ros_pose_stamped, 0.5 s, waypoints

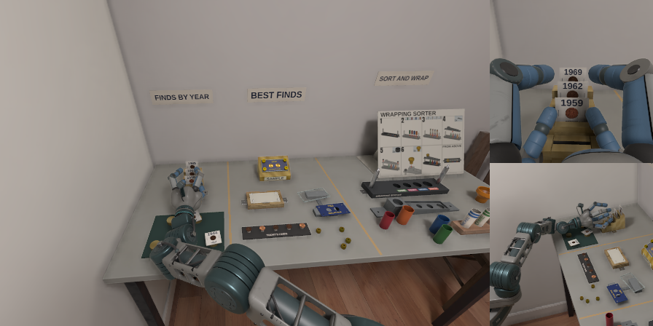R 513 692 901, 83 54 12, 46 -56 -69, 64, tips 0 -42 157, 42 0 158, 0 42 157, -41 0 157. Base. Camera 20 204 1398, 75 38 -55, 45 -89 0
pose: {position: {x: 0.5134, y: 0.6917, z: 0.9014}, orientation: {x: -0.662, y: 0.066, z: -0.583, w: 0.467}}
gripper: {position: 0.0641}
thumb: {thumb_x: 0.0000, thumb_y: -0.0415, thumb_z: 0.1575}
index: {index_x: 0.0416, index_y: 0.0000, index_z: 0.1575}
middle: {middle_x: 0.0000, middle_y: 0.0416, middle_z: 0.1572}
ring: {ring_x: -0.0410, ring_y: 0.0000, ring_z: 0.1574}
base: {forward: 0.0000, left: 0.0000, turn_left: 0.000}

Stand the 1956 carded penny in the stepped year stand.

pose: {position: {x: 0.4514, y: 0.6450, z: 0.8946}, orientation: {x: -0.839, y: -0.028, z: -0.388, w: 0.381}}
gripper: {position: 0.0684}
thumb: {thumb_x: 0.0000, thumb_y: -0.0437, thumb_z: 0.1575}
index: {index_x: 0.0440, index_y: 0.0000, index_z: 0.1575}
middle: {middle_x: 0.0000, middle_y: 0.0438, middle_z: 0.1572}
ring: {ring_x: -0.0443, ring_y: 0.0000, ring_z: 0.1574}
